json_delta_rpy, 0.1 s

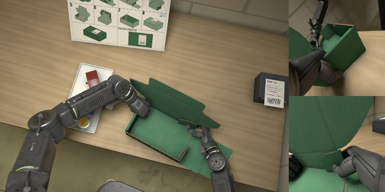R 515 -103 856, 11 86 -50, 99 -12 1, 2, tips 13 37 100, 18 51 104, 3 52 104, -11 52 102, -23 53 92. L 487 99 837, 1 0 -100, 21 98 0, 3, tips 14 -28 104, 16 -44 105, 5 -43 105, -11 -42 102, -23 -42 91. Base. Camera 194 -38 2043, 30 12 -95, 37 -93 0

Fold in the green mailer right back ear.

{"right": {"position": {"x": 0.3, "y": 0.5, "z": 0.1}, "rotation": {"roll": -0.1, "pitch": 0.1, "yaw": 0.2}, "grip": 0.00, "thumb": {"thumb_x": -0.1, "thumb_y": 1.8, "thumb_z": -1.2}, "index": {"index_x": -0.1, "index_y": -1.7, "index_z": -0.5}, "middle": {"middle_x": 0.0, "middle_y": -1.0, "middle_z": -0.4}, "little": {"little_x": 0.0, "little_y": -1.0, "little_z": 0.0}}, "left": {"grip": 0.00}}
